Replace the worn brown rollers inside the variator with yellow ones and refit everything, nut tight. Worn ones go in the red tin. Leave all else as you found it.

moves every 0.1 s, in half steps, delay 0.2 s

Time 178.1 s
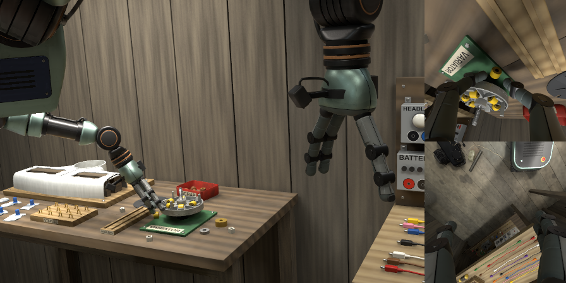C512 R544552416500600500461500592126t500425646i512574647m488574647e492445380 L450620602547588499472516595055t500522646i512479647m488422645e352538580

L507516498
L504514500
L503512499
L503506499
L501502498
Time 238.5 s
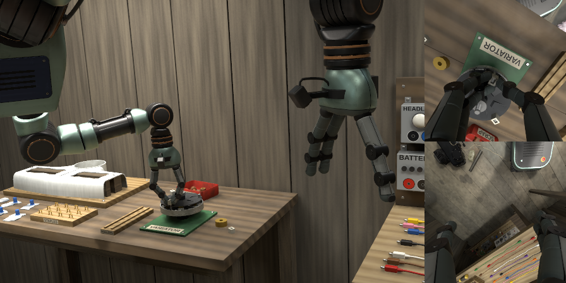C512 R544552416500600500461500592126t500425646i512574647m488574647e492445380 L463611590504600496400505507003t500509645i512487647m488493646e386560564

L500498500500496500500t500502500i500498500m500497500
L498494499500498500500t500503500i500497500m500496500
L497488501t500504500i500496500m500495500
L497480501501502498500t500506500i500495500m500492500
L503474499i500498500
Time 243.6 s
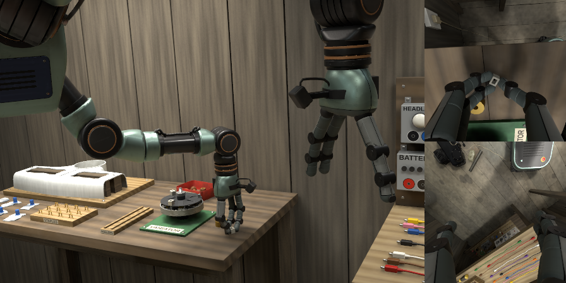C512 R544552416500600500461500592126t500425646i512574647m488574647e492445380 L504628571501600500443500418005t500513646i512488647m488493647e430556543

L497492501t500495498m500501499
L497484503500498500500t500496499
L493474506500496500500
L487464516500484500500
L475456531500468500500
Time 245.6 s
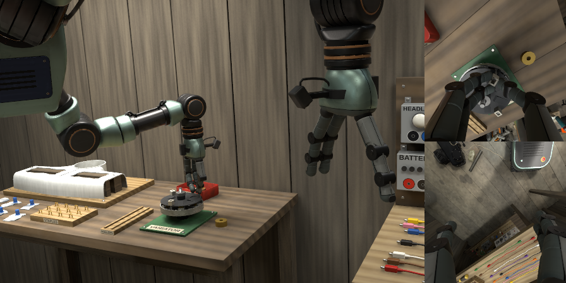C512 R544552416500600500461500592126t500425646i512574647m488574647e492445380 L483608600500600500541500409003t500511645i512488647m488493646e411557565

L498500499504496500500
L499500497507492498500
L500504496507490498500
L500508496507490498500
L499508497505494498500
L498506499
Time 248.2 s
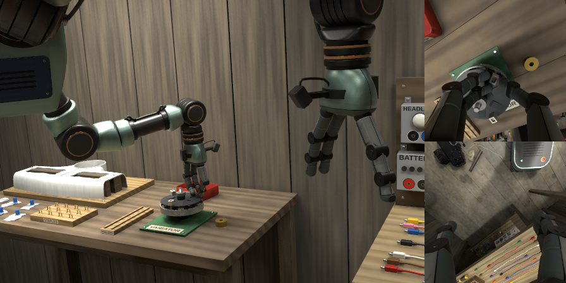C512 R544552416500600500461500592126t500425646i512574647m488574647e492445380 L483611600501600506550505414012t500515646i512483647m488489646e411559562

L508478490499480497500
L518490481497460497500
L525504475496442499500
L534516468494428498500
L540526464494416498500
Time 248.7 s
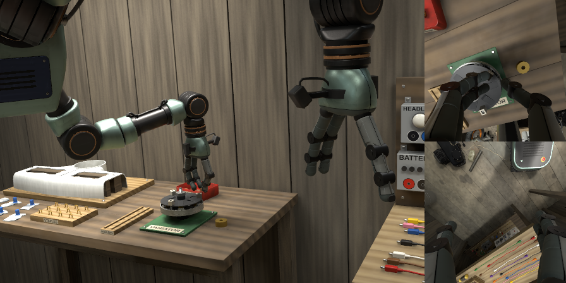C512 R544552416500600500461500592126t500425646i512574647m488574647e492445380 L486606597501600505566503425018t500518646i512483647m488483647e413559561

L539534462494412498500
L536536463496416499500
L530536469496430499500
L521534478498448499500
L511534487498466499500
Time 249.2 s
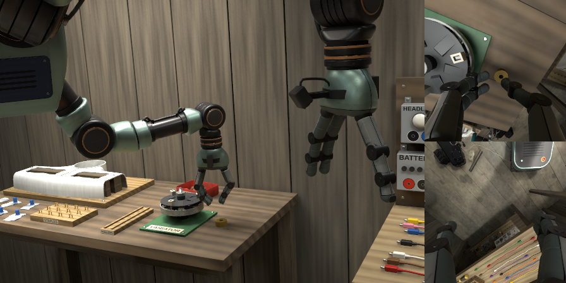C512 R544552416500600500461500592126t500425646i512574647m488574647e492445380 L495614589500600501598500482019t500518646i512483647m488483647e423557554

L505530493498482499500
L500520500
L497512501
L497504501
hold
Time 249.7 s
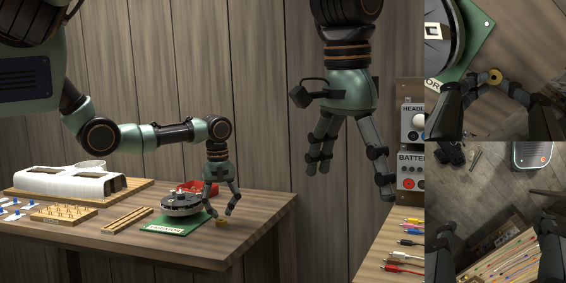C512 R544552416500600500461500592126t500425646i512574647m488574647e492445380 L499622585500600500600500509019t500518646i512483647m488483647e426556552

hold
L497500501t500504500i500496500m500496500
L496504500t500513500i500488500m500487500
L496508499t500513500i500487500m500487500
L496512499503500499500
L496516499
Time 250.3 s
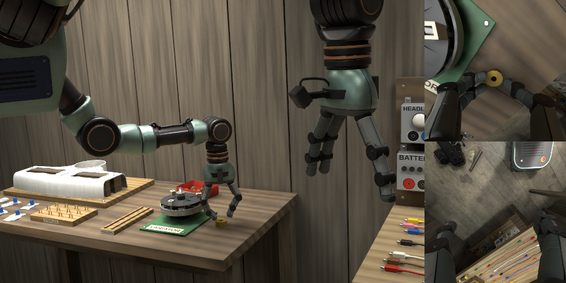C512 R544552416500600500461500592126t500425646i512574647m488574647e492445380 L499623585500600500600500509033t500526646i512476647m488476647e426556552

L496518499
L496514499
L497508501
L497504501
hold
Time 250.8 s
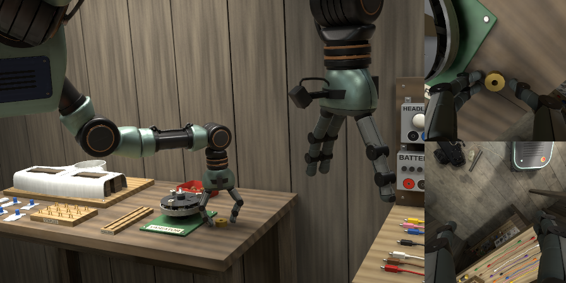C512 R544552416500600500461500592126t500425646i512574647m488574647e492445380 L498627585500600501600500509046t500532646i512469647m488469647e426556552

hold
Lt500496500i500504500m500504500
Lt500495500i500505500m500505500
Lt500495500i500505500m500505500
Lt500495500i500505500m500505500
Lt500495500i500505500m500505500
Lt500495500i500505500m500505500
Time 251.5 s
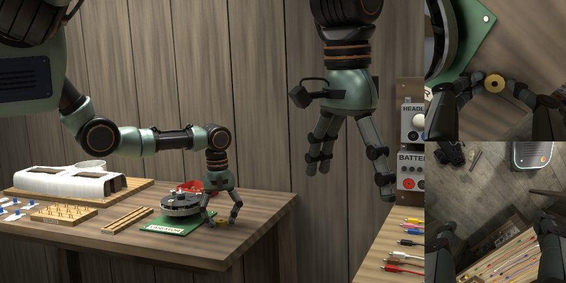C512 R544552416500600500461500592126t500425646i512574647m488574647e492445380 L498628585500600501600500509037t500527646i512473647m488473647e426556552

Lt500495500i500505500m500505500
Lt500501500i500505500m500505500
Lt500495498i500504499m500504499
Lt500483494i500511496m500511496
Lt500473488i500517493m500517493
Lt500472487i500519492m500519492
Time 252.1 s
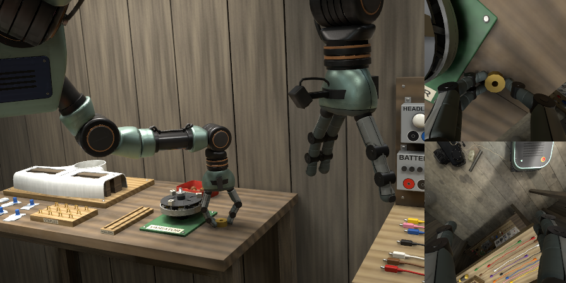C512 R544552416500600500461500592126t500425646i512574647m488574647e492445380 L498628585500600501600500509027t500524646i512479647m488480647e426556552

Lt500472487i500520492m500521492
L498492499t500473488i500521492
L497486501
L495474502
L492462503
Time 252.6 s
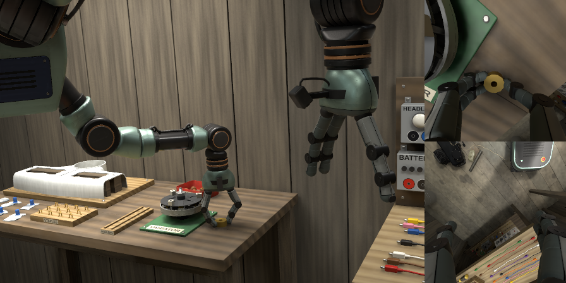C512 R544552416500600500461500592126t500425646i512574647m488574647e492445380 L498628585500600501600500509023t500520645i512480646m488480646e426556552

L484442507
L473426515
L456418526500498500500
L439422534
L422432545497496501500
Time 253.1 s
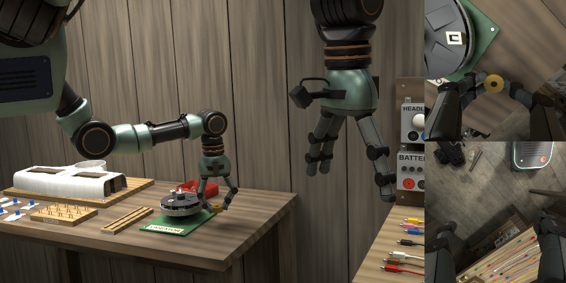C512 R544552416500600500461500592126t500425646i512574647m488574647e492445380 L496616587501600501600499509023t500520645i512480646m488480646e422558553

L414450548497496501500
L420468546
L432484536500498500500
L454498525
L475508514500498500500
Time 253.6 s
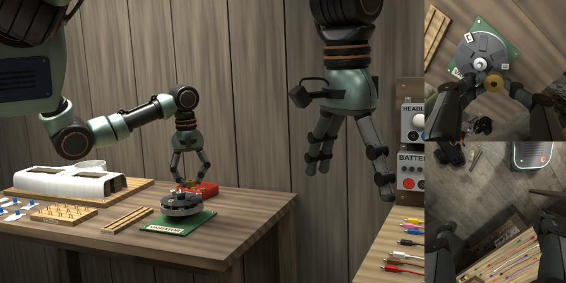C512 R544552416500600500461500592126t500425646i512574647m488574647e492445380 L477601597501600500599499512023t500520645i512480646m488480646e405558566

L490512505
L496510500
hold
hold
hold
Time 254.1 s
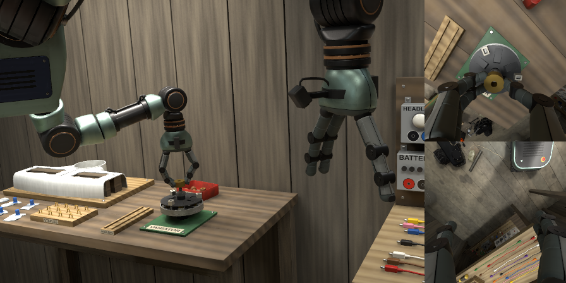C512 R544552416500600500461500592126t500425646i512574647m488574647e492445380 L471602601500600501599499513023t500520645i512480646m488480646e398557570

L498498499
L500500500499500502500
L500504500
L500506500
L500508500
L500508500
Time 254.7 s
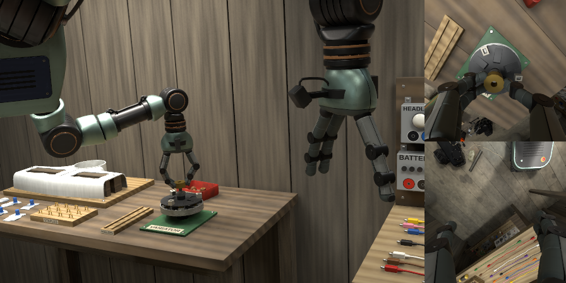C512 R544552416500600500461500592126t500425646i512574647m488574647e492445380 L471603601500600500599500513023t500520645i512480646m488480646e399558569

L498504499
L498502499
hold
hold
hold
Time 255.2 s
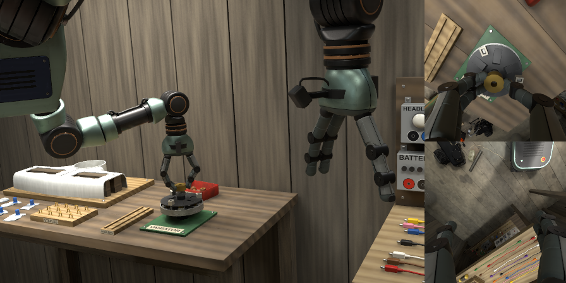C512 R544552416500600500461500592126t500425646i512574647m488574647e492445380 L471605601499600500599500513023t500520645i512480646m488480646e399558569

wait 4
L498498499499528497500
L496498499499558497500
L496498499501586498500
L496498499502604501500
L496498499500612500500
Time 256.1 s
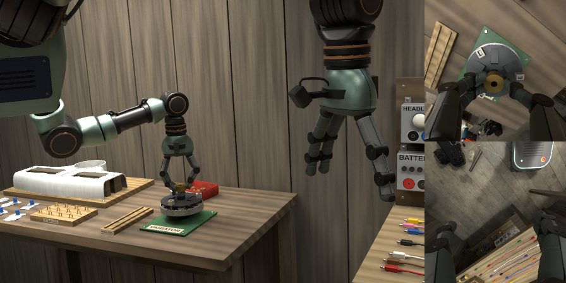C512 R544552416500600500461500592126t500425646i512574647m488574647e492445380 L471605600500600500600500494023t500520645i512480646m488480646e398558569

L496498499500612500500
L496498499501614498500
L496498499500614500500
L496498500500612500500
L496498500500612500500
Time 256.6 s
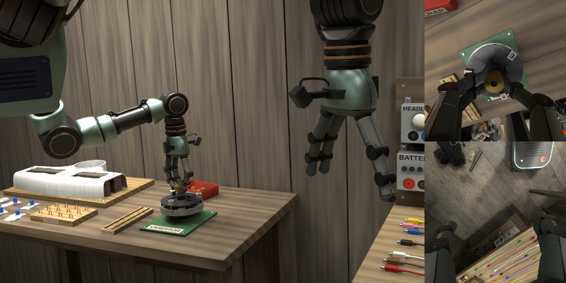C512 R544552416500600500461500592126t500425646i512574647m488574647e492445380 L471605600500600501550500414023t500520645i512480646m488480646e398558568

L496498500500614500500
L497498501500614500500
L497498501500614500500
L497498501500616500500
L497498501500616500500
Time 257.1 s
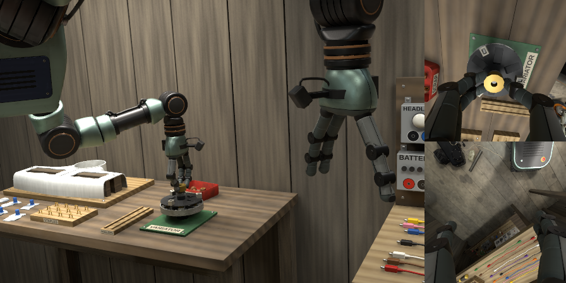C512 R544552416500600500461500592126t500425646i512574647m488574647e492445380 L470605600500600500454501411023t500520645i512480646m488480646e398558569

L497498501500612500500
L497498501500616500500
L497498501500616500500
L499498502500616500500
L500498500500614500500
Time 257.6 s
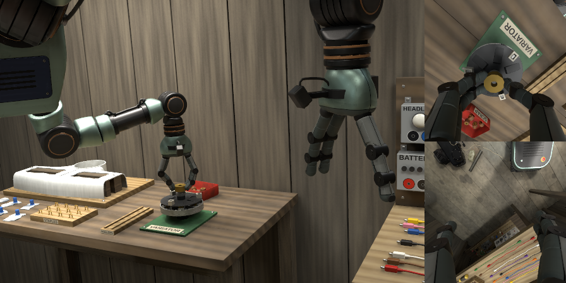C512 R544552416500600500461500592126t500425646i512574647m488574647e492445380 L470606600501600500400501493023t500520645i512480646m488480646e397558569

L500498500502614501500
L500498500502616501500
L500498500500614500500
L500498500500614500500
L500498500500614500500
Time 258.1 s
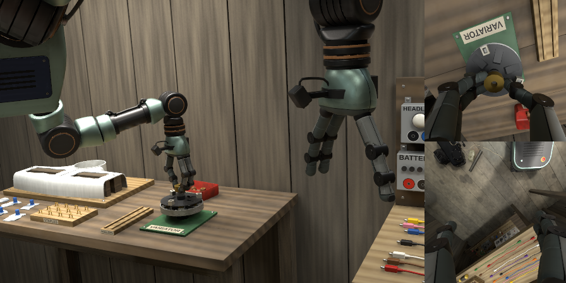C512 R544552416500600500461500592126t500425646i512574647m488574647e492445380 L470606601500600500435500576023t500520645i512480646m488480646e398558569

L498498499502616501500
L499498497502614501500
L499500497500612500500
L498500499500596500500
L498498499500574500500
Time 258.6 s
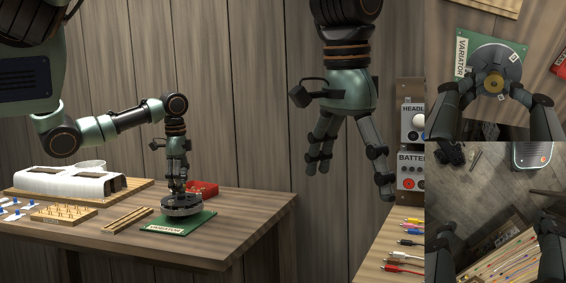C512 R544552416500600500461500592126t500425646i512574647m488574647e492445380 L471606601500600500541500591024t500520645i512480646m488480646e398558569

L498498499500542500500
hold
hold
L498498499501500498500
hold
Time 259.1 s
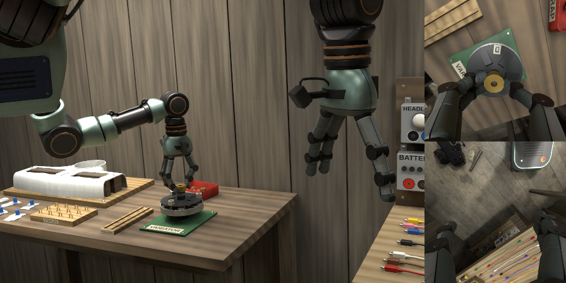C512 R544552416500600500461500592126t500425646i512574647m488574647e492445380 L471606601500600500582500557023t500520645i512480646m488480646e399558569

Lt500480492i500516494m500517494
L498500499t500493498i500506498m500506498
L498500499500498500500t500501500i500499500m500499500
L498500499500496500500t500502500i500498500m500498500
L498500499500492500500t500503500i500497500m500497500
L497498501500470500500t500503500i500496500m500496500
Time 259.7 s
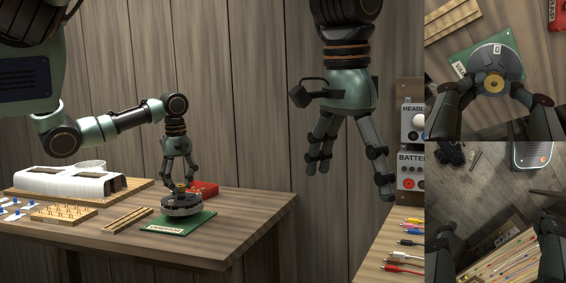C512 R544552416500600500461500592126t500425646i512574647m488574647e492445380 L471606601500600500582500557026t500522645i512479646m488479646e398558569

L497498501500444500500t500506500i500493500m500494500
L497498501500418500500i500495500
L496498500500398500500
L496498500500392500500
L496498500500388500500
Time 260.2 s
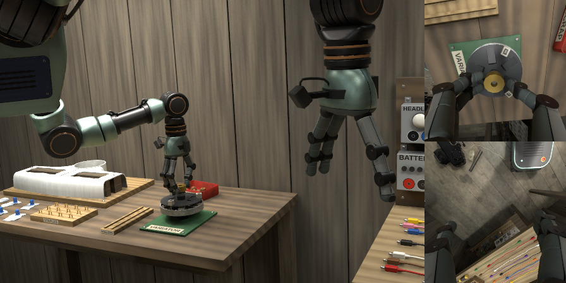C512 R544552416500600500461500592126t500425646i512574647m488574647e492445380 L471606601500600500563500578037t500527646i512473647m488474647e398558569

L496498500501388498500
L496498499501386498500
L496498499500386500500
L498498499500384500500
L498498499500388500500
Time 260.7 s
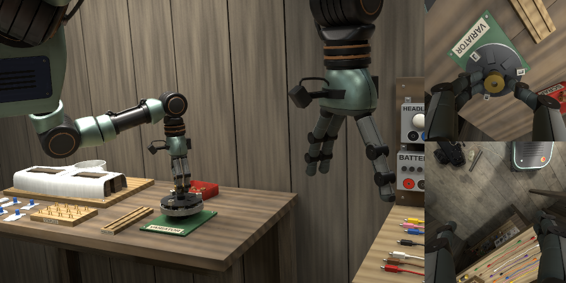C512 R544552416500600500461500592126t500425646i512574647m488574647e492445380 L470606601500600500460500592041t500529645i512471647m488472647e397558569

L498498499498384499500
L498498499498386499500
L498498499500386500500
L496498499500384500500
L496498499500386500500
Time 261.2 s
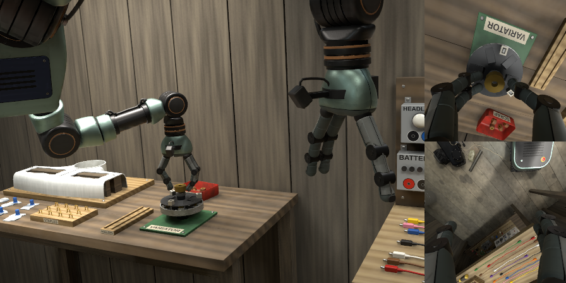C512 R544552416500600500461500592126t500425646i512574647m488574647e492445380 L470606601500600500401500513041t500529645i512471647m488472647e398558569

L498500499500386500500
L501500498500384500500
L501498498501384498500
L498498499500384500500
L498498499500386500500
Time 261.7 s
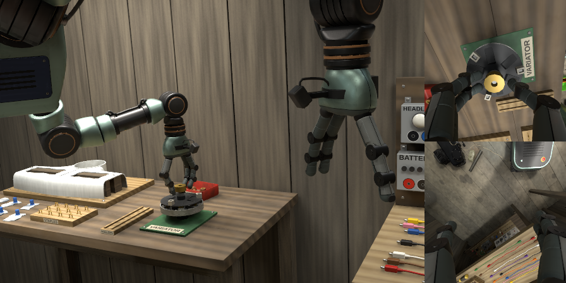C512 R544552416500600500461500592126t500425646i512574647m488574647e492445380 L470606600500600500430500429041t500529645i512471647m488472647e398558569

L500498500500384500500
L500498500500384500500
L500498500500384500500
L498498499500384500500
L497500501500386500500
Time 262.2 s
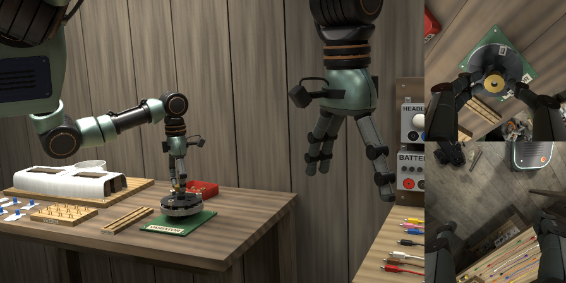C512 R544552416500600500461500592126t500425646i512574647m488574647e492445380 L471606600500600500535500406041t500529645i512471647m488472647e398558569

L497500501501388498500
L499498502501388498500
L497498501500402500500
L497498501500426500500
L498498499500458500500
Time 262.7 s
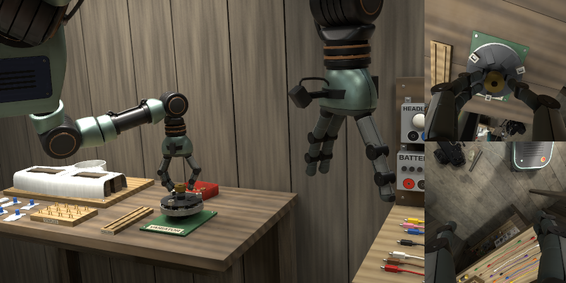C512 R544552416500600500461500592126t500425646i512574647m488574647e492445380 L471606600500600500598500482041t500529645i512471647m488472647e398558569

L498498499500482500500
hold
hold
Lt500496500i500504500m500504500
Lt500495500i500505500m500505500
